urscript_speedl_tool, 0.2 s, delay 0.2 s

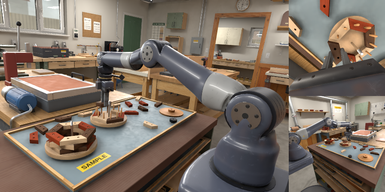R -181 316 957, -1 100 1, 53 1 -85, 27. Base. Camera 1286, 2 27 96, 100 -7 0

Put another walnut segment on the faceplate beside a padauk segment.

speedl(in_tool([0.002, -0.005, 0.063, 0.00, 0.00, 0.00]), a=5)
rq_move(255)
set_base([0.000, 0.000, 0.00])
